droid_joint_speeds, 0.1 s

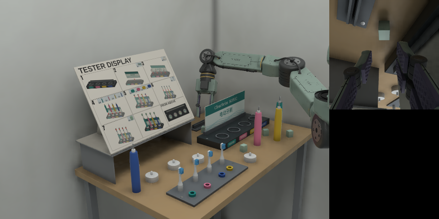R joints 50 107 -96 61 -48 97 81, 794 -110 935, -17 39 -90, -93 -38 1, 34. Torso joints 613. Base. Camera -83 1053 1442, 66 -69 -31, -73 -68 -4

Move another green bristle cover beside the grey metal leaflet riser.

[0.03, -0.08, -0.04, 0.08, -0.05, -0.10, 0.00, 0.72, 0.000, 0.000, 0.000, 0.00]
